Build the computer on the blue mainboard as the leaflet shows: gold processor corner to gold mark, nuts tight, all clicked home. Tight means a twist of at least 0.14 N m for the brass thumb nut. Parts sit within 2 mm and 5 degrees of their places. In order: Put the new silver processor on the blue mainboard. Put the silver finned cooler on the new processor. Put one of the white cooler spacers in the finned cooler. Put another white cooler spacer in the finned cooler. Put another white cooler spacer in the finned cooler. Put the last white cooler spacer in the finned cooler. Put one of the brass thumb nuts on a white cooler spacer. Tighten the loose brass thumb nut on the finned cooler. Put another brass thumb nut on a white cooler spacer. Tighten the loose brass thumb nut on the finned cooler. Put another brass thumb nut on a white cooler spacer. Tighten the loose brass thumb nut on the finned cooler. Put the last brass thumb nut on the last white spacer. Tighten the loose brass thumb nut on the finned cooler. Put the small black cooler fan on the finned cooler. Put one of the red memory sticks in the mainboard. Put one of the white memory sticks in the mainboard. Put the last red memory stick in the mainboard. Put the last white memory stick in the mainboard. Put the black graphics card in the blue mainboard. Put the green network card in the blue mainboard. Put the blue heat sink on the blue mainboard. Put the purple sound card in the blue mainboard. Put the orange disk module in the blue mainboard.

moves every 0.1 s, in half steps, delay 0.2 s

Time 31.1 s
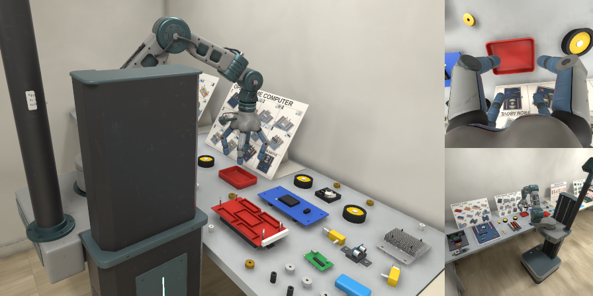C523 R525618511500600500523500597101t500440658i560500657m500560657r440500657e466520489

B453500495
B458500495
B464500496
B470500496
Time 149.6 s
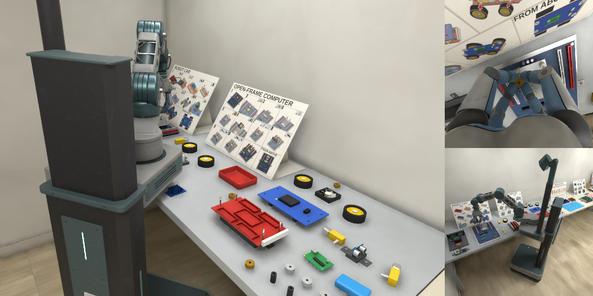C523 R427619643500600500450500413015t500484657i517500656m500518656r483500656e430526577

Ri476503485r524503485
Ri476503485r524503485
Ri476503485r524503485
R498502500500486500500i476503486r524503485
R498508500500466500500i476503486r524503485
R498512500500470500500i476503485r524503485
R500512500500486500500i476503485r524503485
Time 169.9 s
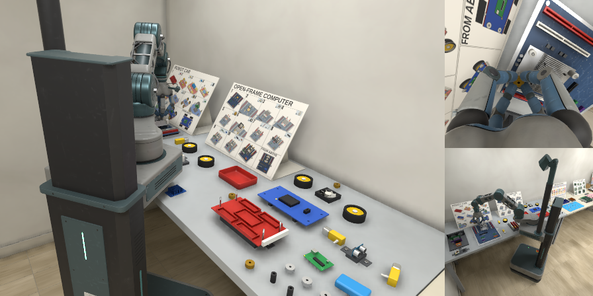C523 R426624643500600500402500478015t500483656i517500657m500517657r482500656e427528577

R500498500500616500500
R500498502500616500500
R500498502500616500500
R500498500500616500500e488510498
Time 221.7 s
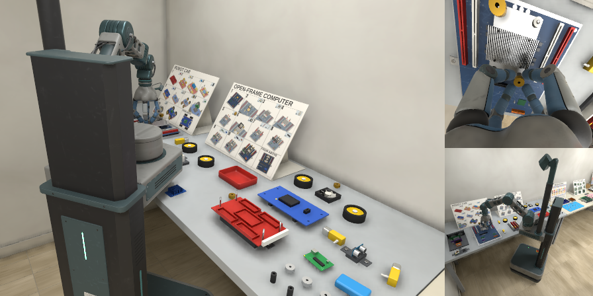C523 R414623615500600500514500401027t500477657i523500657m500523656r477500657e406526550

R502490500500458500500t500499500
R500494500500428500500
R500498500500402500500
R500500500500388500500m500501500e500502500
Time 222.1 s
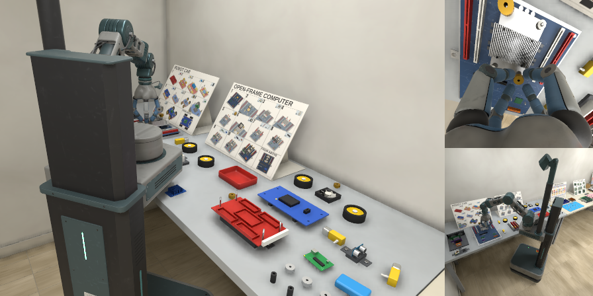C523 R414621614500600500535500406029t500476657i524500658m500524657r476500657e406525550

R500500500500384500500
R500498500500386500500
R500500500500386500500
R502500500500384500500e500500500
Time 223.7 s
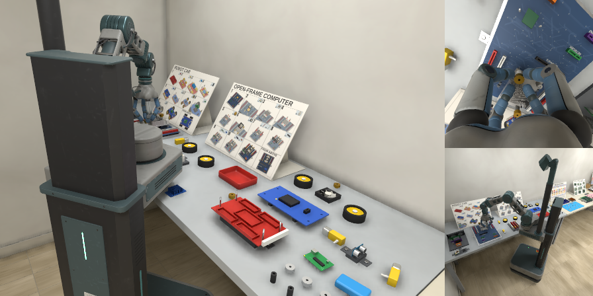C523 R414621615500600500441500581030t500476657i524500658m500525657r476500657e407522551

R500500500500384500500
R500500500500384500500e500498498
R500500500502386500500
R500500500502386500500
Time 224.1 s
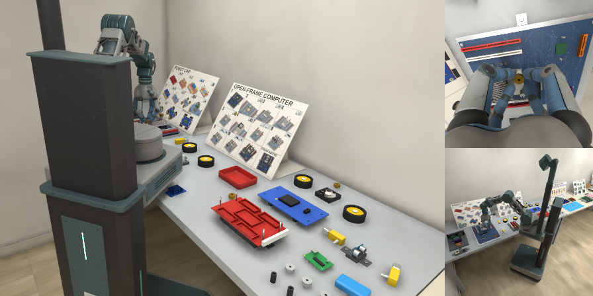C523 R414621614499600500400499507030t500476657i524500658m500525657r476500657e407522552

R500500500500384500500
R500504500500394498500e496502499
R500510500500412500500
R500510498500442500500
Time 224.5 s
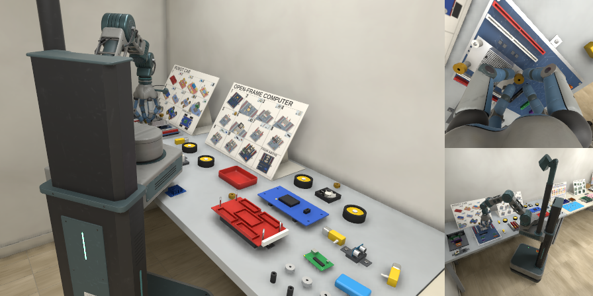C523 R414621615499600500422499437030t500476657i524500658m500525657r476500657e408521552

R502508500500474500500
R500504500
Rt500499501
hold
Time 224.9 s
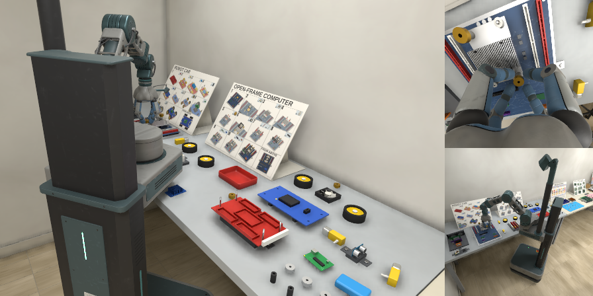C523 R414623614500600500458499409030t500476657i524500658m500525657r476500657e408522553

hold
Rt500504500i495500500m500496500r504500500
hold
Rt500505500i495500500r504500500
Rt500505500i494500500m500496500r504500500
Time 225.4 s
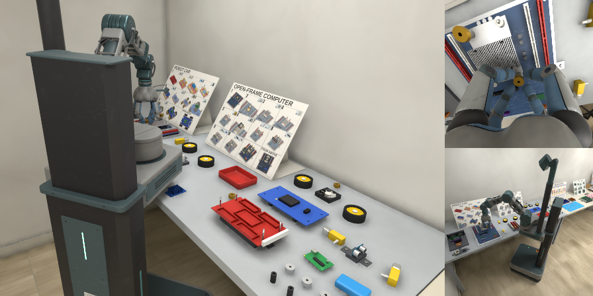C523 R414623614500600500458500409027t500478657i523500658m500523657r477500657e407522553

Rt500504500i495500500m500496500r504500500
Rt500499500i499500500r504500501
Rt500504498i494500497m500496498r504500498
Rt500511495i484500491m500486493r514500492
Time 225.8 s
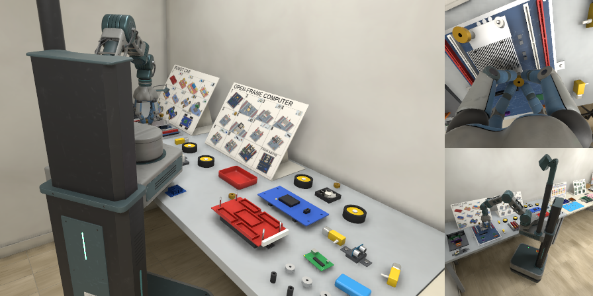C523 R414623615500600500458500409019t500481658i519500659m500520657r480500658e408522553

Rt500514493i479500488m500482490r519500489
hold
R500500500500516500500
R500500500500544500500i481500490
R500498500500572500500t500512494i480500489m500482490r519500490
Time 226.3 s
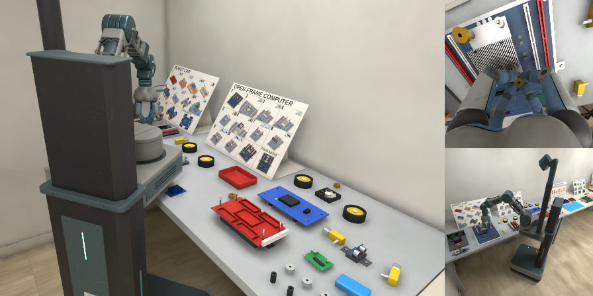C523 R414623615500600500456500410016t500483657i517500657m500518657r482500657e408522553

R500498500500596500500t500514493i477500487m500479488r521500488
R500500500500610500500t500516492i475500485m500477486r524500486e497506496
R500500500500616500500t500516491i474500484m500476485r525500485
R500498500500616500500r524500485
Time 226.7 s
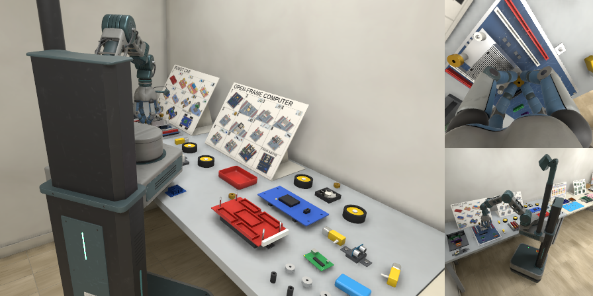C523 R414624614500600500414500449016t500483657i517500657m500518656r482500657e407522552

R500498500500616500500m500476486
R500498500500616500500e498506498
R500498502500616500500
R500498502500616500500
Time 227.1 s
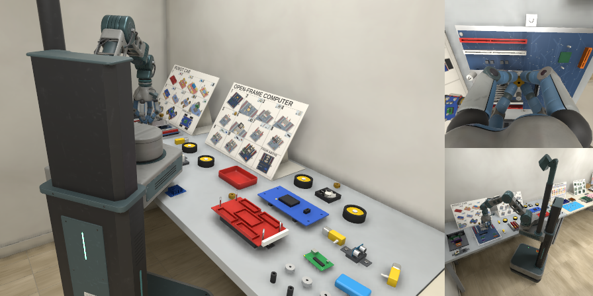C523 R414624614500600500403500522015t500484656i517500657m500518656r483500656e407522552

R500498502500616500500e497506496
R500498502500616500500
R500498502500616500500
R502498502500616500500
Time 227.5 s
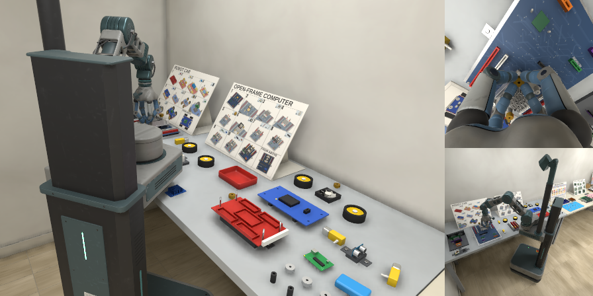C523 R414624614500600500454500589015t500484656i517500657m500517656r483500656e406524552

R502498502502616500500
R502498500502616500500e497508494
R502498500500616502500
R502498500500616502500
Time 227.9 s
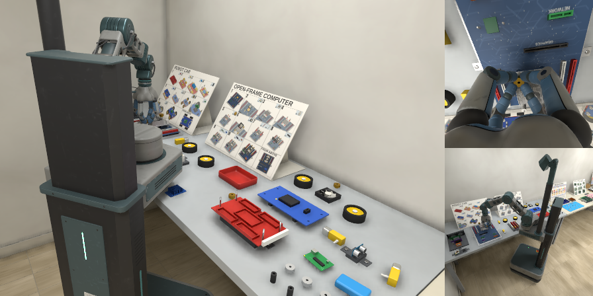C523 R414624614500600500538500593015t500484656i517500657m500517656r483500656e406524552

R502498500500616500500
R502498500500616500500
R502498500500616500500e500504498
R502498500500616500500
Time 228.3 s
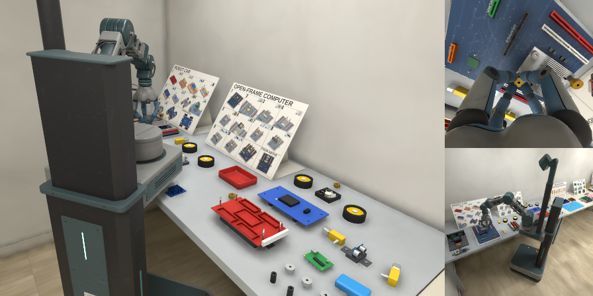C523 R414624614500600500595500532015t500484656i517500657m500517656r483500656e406525551

R502498500500616500500
R502498500500616500500e497508494
R502498500500616500500
R500498500500606500500
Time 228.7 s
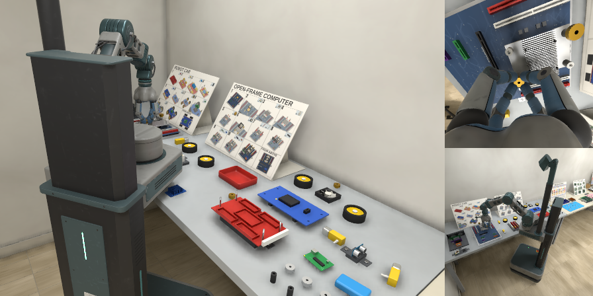C523 R414624615500600500580500439015t500484656i517500657m500517656r483500656e406526550

R500498500500588500500
R500498500500558500500
R500498500500526500500
hold
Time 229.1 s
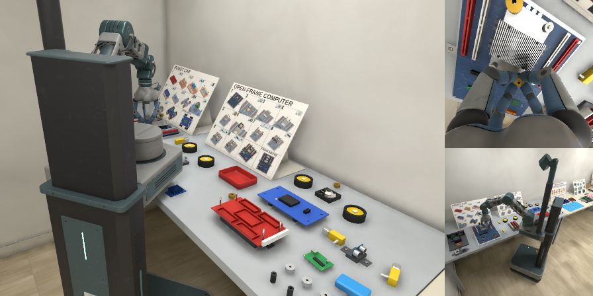C523 R414624615500600500520500402015t500484656i517500657m500517656r483500656e406526551

Rt500510495i481500490m501483491r517500490
Ri482500490r517500491
Rm501483491
hold
R500498498
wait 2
Rt500505498i491500496m500491496r509500496
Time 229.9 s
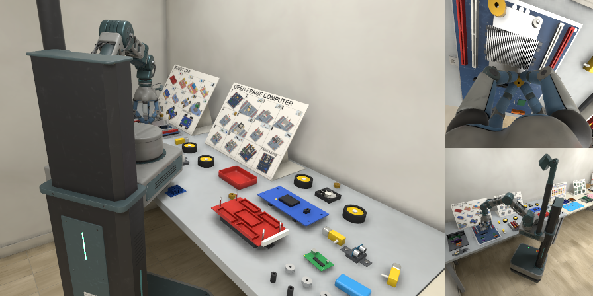C523 R414624615500600500514500401015t500483656i517500657m500518656r483500657e406526550

Rt500501500i499500500m500501500r499500500
Rt500498500i502500500m500502500r498500500
Rt500496500i504500500m500504500r496500500
Rt500496499i504500499m500504499r496500499
Rm500503500r497500500
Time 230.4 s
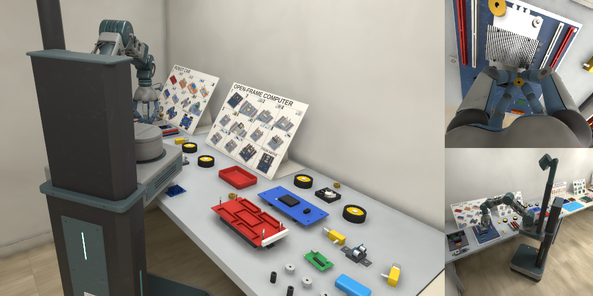C523 R414623615500600500514500401019t500481657i519500658m500520657r480500657e406526550

Rt500498500i503500500
Rt500498501m500501501r498500501
R500496500t500498501m500501501
R500488500i502500501m500501501
R500486500500484500500i501500500
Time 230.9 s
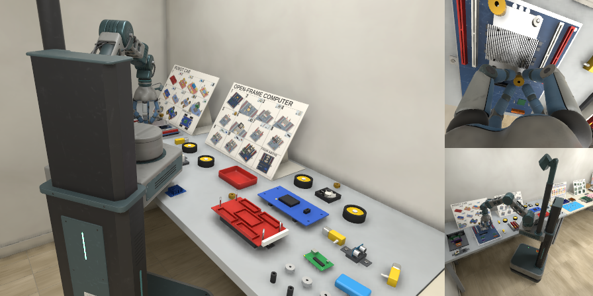C523 R414623614500600500514500401027t500478657i523500657m500523657r477500657e406526550

R502490500500458500500t500499500i501500500
R502496500500428500500
R500498502500402500500e500502500
R500500500500388500500
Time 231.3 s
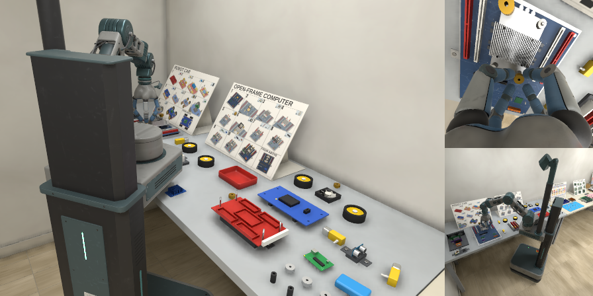C523 R414621614500600500528500404029t500476657i524500657m500524658r476500657e406525550

R500500498500384500500
R500500500500384500500
R500500500500386500500e500500500
R500500502500386500500
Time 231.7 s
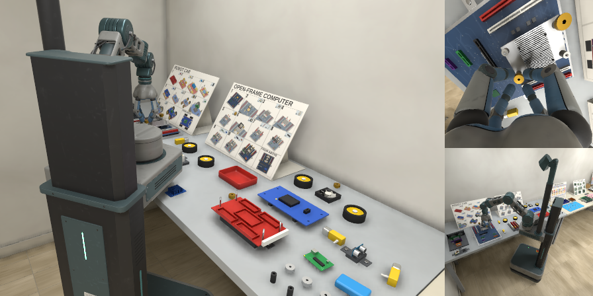C523 R414621614500600500592500462030t500475657i524500657m500524658r476500657e406524550

R500498500500384500500
R502500500500384500500
R500500500500384500500e500498500
R500500500500384500500
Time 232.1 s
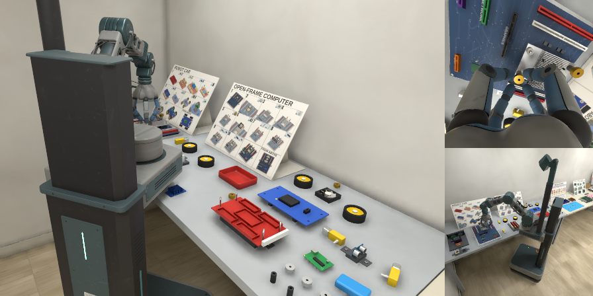C523 R414621615500600500589500545030t500475657i524500657m500524658r476500657e406523550

R500500500500384500500
R502500500500384500500e500502498
R500500500500384500500
R498500498500386500500
